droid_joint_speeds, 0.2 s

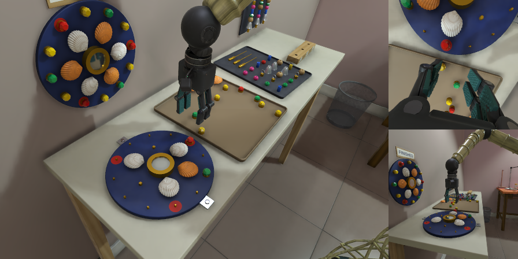R joints 124 16 31 94 -48 -47 -29, 800 -108 76, 1 1 -100, 95 -30 0, 57. Torso joints 626. Base. Camera 630 418 523, 21 -70 -69, -93 -35 6

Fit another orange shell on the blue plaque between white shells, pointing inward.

[0.07, 0.28, -0.18, 0.03, -0.01, -0.01, -0.20, 0.49, 0.000, 0.000, 0.000, 0.00]
